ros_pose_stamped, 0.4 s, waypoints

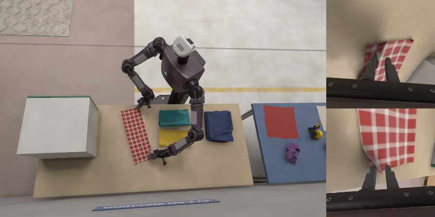R 377 -71 858, 62 -4 -78, 76 -22 61, 19. L 534 371 857, 55 -34 -76, 79 -9 61, 18. Base. Camera 703 485 2686, -27 -21 -94, -82 57 10
right_pose: {position: {x: 0.3765, y: -0.0713, z: 0.8578}, orientation: {x: 0.742, y: 0.583, z: 0.246, w: 0.221}}
right_gripper: {position: 0.0190}
left_pose: {position: {x: 0.5336, y: 0.3705, z: 0.8565}, orientation: {x: 0.730, y: 0.590, z: 0.112, w: 0.326}}
left_gripper: {position: 0.0184}
base: {forward: 0.0000, left: 0.0000, turn_left: 0.000}

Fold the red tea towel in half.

right_pose: {position: {x: 0.3408, y: -0.0611, z: 0.8898}, orientation: {x: 0.745, y: 0.584, z: 0.242, w: 0.214}}
left_pose: {position: {x: 0.4978, y: 0.3813, z: 0.8890}, orientation: {x: 0.731, y: 0.593, z: 0.107, w: 0.320}}
base: {forward: -0.0001, left: 0.0000, turn_left: 0.000}
